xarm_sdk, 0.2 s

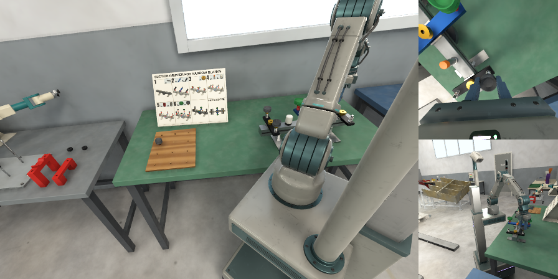R 103 -564 962, -1 0 -100, 30 -95 0, 34. Base. Camera -33 451 1451, 56 -54 -63, -74 -66 -9
arm.set_servo_cartesian([103.3, -563.8, 962.4, -180.0, 0.3, 17.4])
arm.set_gripper_position(265)
base.move(0.0, 0.0, 0.0)

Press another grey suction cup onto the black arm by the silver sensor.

arm.set_servo_cartesian([103.5, -563.3, 957.5, -180.0, 0.4, 17.4])
arm.set_gripper_position(0)
base.move(0.0, -0.2, 0.0)
